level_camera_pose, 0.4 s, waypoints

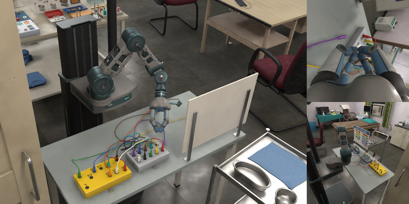R 85 1198 1385, -3 64 -77, -73 -54 -42, 3, tips 0 -12 157, 13 0 159, 0 10 157, -13 0 158. Base. Camera 1289, 3 60 80, 100 -5 0
R521800596497564423427446458003t500500500i500500500m500500500r500500500 B500500500

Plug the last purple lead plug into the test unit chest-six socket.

R526803603496564423427446458030t500488500i512500499m500515500r489500499
